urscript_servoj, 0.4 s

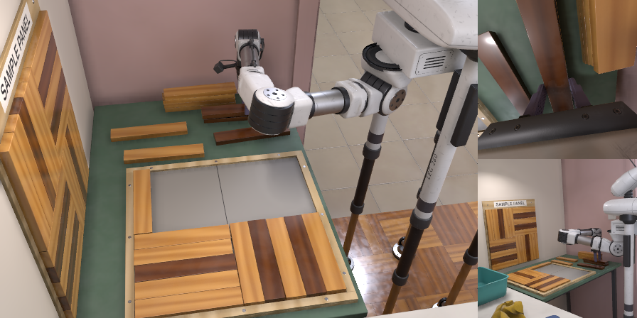R joints -22 101 88 125 -100 -86 -97, 531 -261 42, 0 0 -100, -12 -99 0, 44. Torso joints 536. Base. Camera 904 984 977, -20 -72 -67, -96 27 0
servoj([-0.3763, 1.7606, 1.5281, 2.1871, -1.7482, -1.4954, -1.6853])
rq_move(152)
set_torso([0.536])
set_base([0.000, 0.000, 0.0000])

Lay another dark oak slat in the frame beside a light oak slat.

servoj([-0.5079, 1.7975, 1.4881, 2.1599, -1.7852, -1.5106, -1.7433])
rq_move(173)
